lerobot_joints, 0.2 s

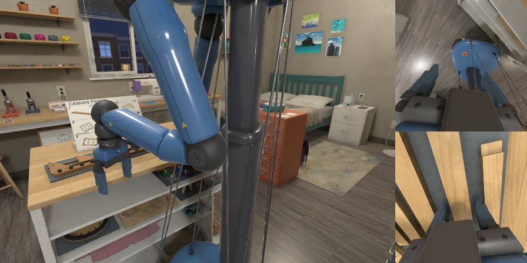R joints 48 18 73 0 -91 -108, 392 -563 24, -1 0 -100, 87 -49 0, 56. L joints -4 -32 138 0 -107 4, 236 205 115, 0 0 -100, 0 -100 0, 94. Torso joints 747. Base. Camera -233 635 472, 37 -87 -31, -92 -39 -1
{"right_j1.pos": 47.9, "right_j2.pos": 18.4, "right_j3.pos": 72.7, "right_j4.pos": -0.3, "right_j5.pos": -91.2, "right_j6.pos": -108.4, "right_grip.pos": 60, "left_j1.pos": -3.7, "left_j2.pos": -31.7, "left_j3.pos": 138.3, "left_j4.pos": 0.0, "left_j5.pos": -106.6, "left_j6.pos": 3.7, "left_grip.pos": 100, "t1.pos": 747.3, "forward.pos": 0.0, "left.pos": 0.0, "turn_left.pos": 0.0}

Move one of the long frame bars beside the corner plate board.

{"right_j1.pos": 48.0, "right_j2.pos": 18.4, "right_j3.pos": 72.4, "right_j4.pos": -0.3, "right_j5.pos": -90.8, "right_j6.pos": -108.4, "right_grip.pos": 60, "left_j1.pos": -3.7, "left_j2.pos": -31.7, "left_j3.pos": 138.3, "left_j4.pos": 0.0, "left_j5.pos": -106.6, "left_j6.pos": 3.7, "left_grip.pos": 100, "t1.pos": 747.3, "forward.pos": 0.0, "left.pos": 0.0, "turn_left.pos": 0.0}
